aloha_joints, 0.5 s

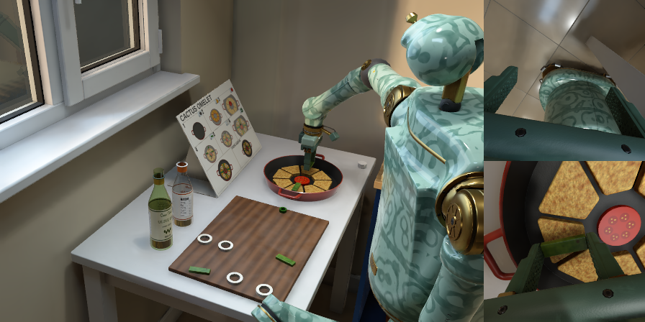R joints 17 92 -63 62 137 -54 -6, 225 -722 807, 0 -1 -100, 36 93 -1, 54. L joints 7 -2 -12 98 40 -122 53, 377 165 710, 0 0 -100, 0 -100 0, 110. Torso joints 336. Base. Camera 442 931 1662, 1 -89 -46, -100 -4 4
[0.126, -0.042, -0.203, 1.706, 0.694, -2.130, 0.932, 1.00, 0.302, 1.603, -1.100, 1.088, 2.392, -0.943, -0.113, 0.49, 0.336, 0.000, 0.000, 0.000]

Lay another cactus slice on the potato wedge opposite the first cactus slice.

[0.126, -0.042, -0.203, 1.706, 0.694, -2.130, 0.932, 1.00, 0.307, 1.553, -1.091, 1.036, 2.373, -0.949, -0.137, 0.58, 0.336, 0.000, 0.000, 0.000]
